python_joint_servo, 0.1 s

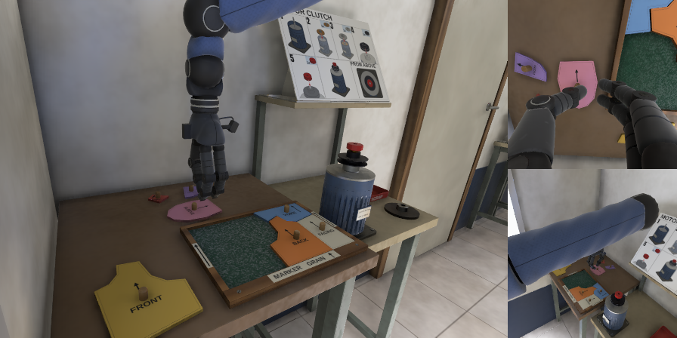R joints 101 24 -121 89 -64 11 -8, 837 -130 75, -1 0 -100, -95 30 1, 18, tips 0 -21 177, 15 19 178, -15 19 178. Torso joints 724. Camera 383 280 337, 57 -75 -32, -78 -62 6
arm.servo_j([1.766, 0.419, -2.108, 1.550, -1.121, 0.193, -0.139])
arm.gripper.move(0.018)
arm.move_thumb(0.000, -0.021, 0.177)
arm.move_index(0.015, 0.019, 0.178)
arm.move_middle(-0.015, 0.019, 0.178)
torso.move(0.724)

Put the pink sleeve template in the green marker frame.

arm.servo_j([1.742, 0.379, -2.106, 1.456, -1.120, 0.200, -0.148])
